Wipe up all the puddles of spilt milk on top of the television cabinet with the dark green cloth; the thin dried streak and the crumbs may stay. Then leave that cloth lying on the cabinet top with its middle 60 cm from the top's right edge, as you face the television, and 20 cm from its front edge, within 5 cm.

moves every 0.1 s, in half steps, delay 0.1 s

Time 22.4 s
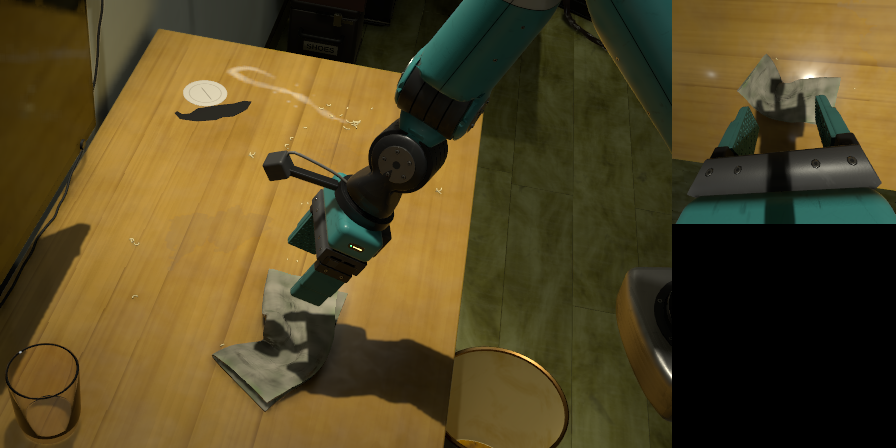C543 R509706450452588496493500600071e558589444

hold
hold
hold
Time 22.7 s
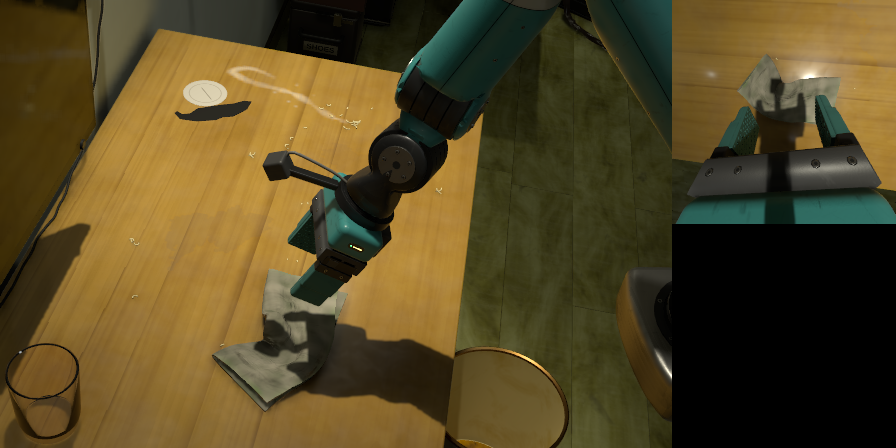C543 R509706450452588496493500600071e558589444

done
